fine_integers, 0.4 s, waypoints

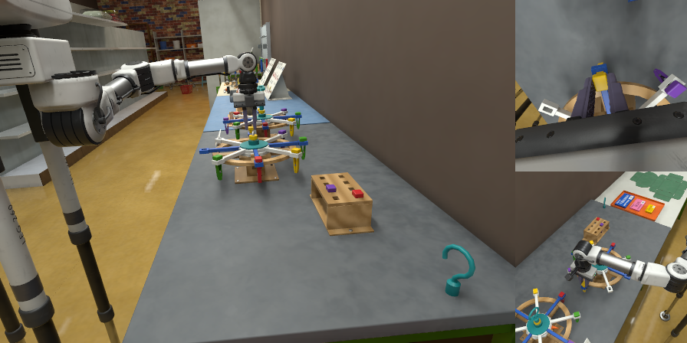R 703 362 128, -1 -2 -100, 99 -13 0, 19. Base. Camera 497 -791 402, 18 92 -36, 98 -21 -6
70300,36162,12830,23510,20715,-260,1887,0,0,0

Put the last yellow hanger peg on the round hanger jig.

70293,36140,11898,23563,20759,-165,0,-27,-59,3
